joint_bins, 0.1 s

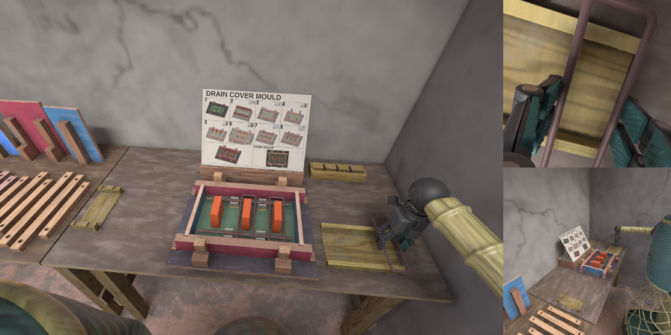R joints 119 120 59 112 -105 -90 14, 353 -769 819, 0 0 -100, -31 -95 0, 59. Torso joints 648. Base. Camera 66 -222 1492, 72 -19 -67, -23 -97 3

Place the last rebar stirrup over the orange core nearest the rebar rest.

129 127 135 134 132 120 133 123 127 128 128 128
